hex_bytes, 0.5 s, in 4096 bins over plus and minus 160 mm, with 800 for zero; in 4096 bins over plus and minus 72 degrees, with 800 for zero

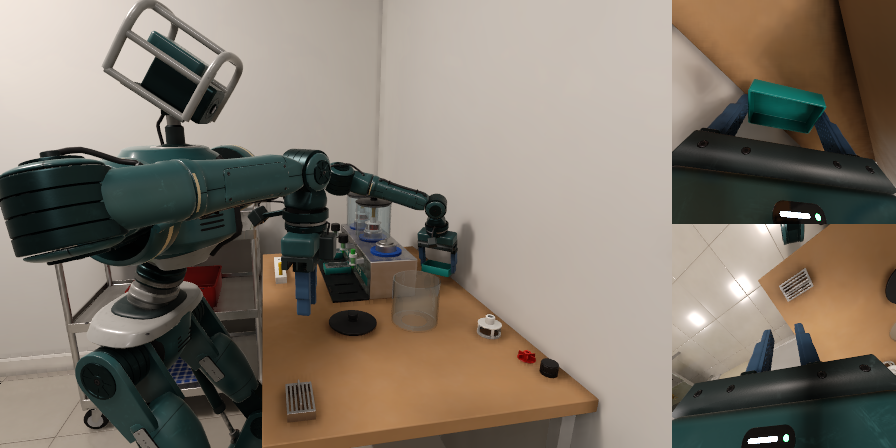R -46 274 566, 0 100 0, 16 0 99, 30. L 327 437 1162, 14 97 20, -81 0 58, 89. Base. Camera 504, 0 25 97, 100 0 0

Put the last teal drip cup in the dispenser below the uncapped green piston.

800800800800800800B9D7648174FA8008008003C3800800800
